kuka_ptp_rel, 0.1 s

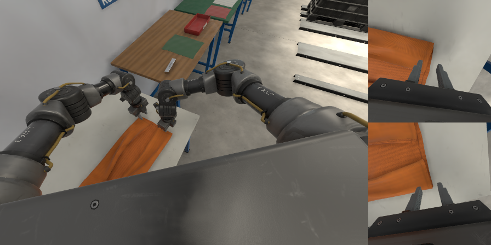R joints 70 2 -102 85 -68 -23 -56, 458 12 91, 9 10 -99, 72 -69 0, 39. L joints 69 10 -96 51 -69 -9 -3, 586 152 61, -1 -1 -100, 72 -69 0, 36. Torso joints 889. Base. Head -12 62. Camera 113 -14 765, 46 -10 -88, -21 -98 0

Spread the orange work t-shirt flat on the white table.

R: PTP_REL {A1 -0.49, A2 -0.86, A3 -0.33, A4 -2.45, A5 0.66, A6 0.70, A7 -1.48}
R: GRIP(36.4)
L: PTP_REL {A1 -0.22, A2 0.33, A3 0.10, A4 0.58, A5 0.06, A6 -0.37, A7 0.48}
